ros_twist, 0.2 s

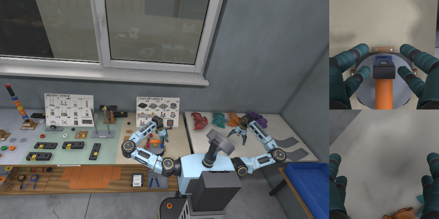R 378 -381 207, -1 0 -100, 65 76 -1, 112, tips 19 -66 131, 19 66 131, -19 66 131, -19 -66 131. L 426 206 135, -1 -37 -93, -100 2 0, 41, tips 18 29 131, 19 -28 131, -19 -29 131, -19 29 131. Base. Camera -508 393 1236, 76 -12 -64, -7 -99 10

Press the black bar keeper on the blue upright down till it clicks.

right_twist: {linear: {x: 0.000, y: 0.000, z: 0.000}, angular: {x: 0.00, y: 0.00, z: 0.00}}
right_gripper: {position: 0.112}
right_thumb: {thumb_x: 0.000, thumb_y: 0.000, thumb_z: 0.000}
right_index: {index_x: 0.000, index_y: 0.000, index_z: 0.000}
right_middle: {middle_x: 0.000, middle_y: 0.000, middle_z: 0.000}
right_ring: {ring_x: 0.000, ring_y: 0.000, ring_z: 0.000}
left_twist: {linear: {x: -0.001, y: 0.004, z: 0.023}, angular: {x: 0.00, y: 0.00, z: 0.00}}
left_gripper: {position: 0.041}
left_thumb: {thumb_x: 0.000, thumb_y: 0.000, thumb_z: 0.000}
left_index: {index_x: 0.000, index_y: 0.000, index_z: 0.000}
left_middle: {middle_x: 0.000, middle_y: 0.000, middle_z: 0.000}
left_ring: {ring_x: 0.000, ring_y: 0.000, ring_z: 0.000}
cmd_vel: {linear: {x: 0.000, y: 0.000}, angular: {z: 0.00}}
